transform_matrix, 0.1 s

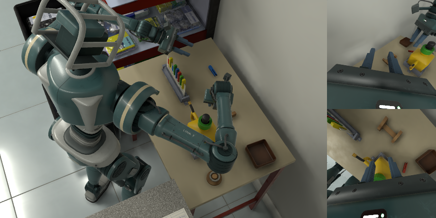R 372 -370 220, 24 14 -96, 41 -91 -3, 36. L 481 -156 325, 34 -87 -35, -93 -25 -29, 36. Base. Camera -467 -661 1596, 43 29 -86, 57 -82 1
right matrix: 0.878 0.412 0.243 0.372 0.388 -0.911 0.141 -0.370 0.279 -0.029 -0.960 0.220; gripper: 0.036
left matrix: -0.164 -0.925 0.342 0.481 -0.422 -0.248 -0.872 -0.156 0.892 -0.288 -0.350 0.325; gripper: 0.036
base: 0.000 0.000 0.000

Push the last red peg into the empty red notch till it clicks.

right matrix: 0.931 0.280 0.234 0.351 0.266 -0.960 0.090 -0.420 0.250 -0.022 -0.968 0.214
left matrix: -0.162 -0.924 0.345 0.480 -0.421 -0.252 -0.872 -0.156 0.893 -0.286 -0.348 0.325
